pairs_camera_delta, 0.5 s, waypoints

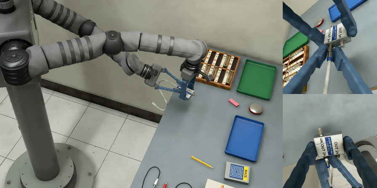R 202 -11 1797, -6 66 75, -56 60 -57, 54. L 178 -27 1830, 90 42 16, -43 90 10, 10. Camera 2241, 2 -67 -74

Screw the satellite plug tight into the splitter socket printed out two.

R: position x=+0 y=-1 z=+0 rotation rx=+0.4 ry=+0.0 rz=+0.0 grip=-10 | L: position x=+1 y=-2 z=-1 rotation rx=+35.1 ry=+18.4 rz=-14.5 grip=-3
